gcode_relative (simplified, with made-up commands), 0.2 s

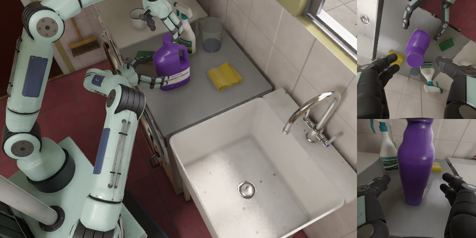R 651 251 990, 92 -19 -34, -20 -98 0, 129, tips 0 -77 177, 15 74 178, -15 74 178. L 710 238 1180, 14 0 -99, -23 97 -3, 91, tips 0 58 176, 15 -56 178, -15 -56 178. Camera 178 -529 1998, 31 43 -85, 75 -66 -6

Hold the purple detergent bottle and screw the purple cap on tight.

T1 G91 G1 X-23.3 Y4.8 Z7.8 A0.0 B0.0 C0.0 S134.4
T1 M100 (index) 0.0 0.9 0.0
T2 G91 G1 X-13.7 Y-0.1 Z7.9 A0.1 B-5.2 C0.0 S99.7
T2 M100 (thumb) 0.0 1.2 0.0
T2 M100 (index) 0.0 -0.9 0.1
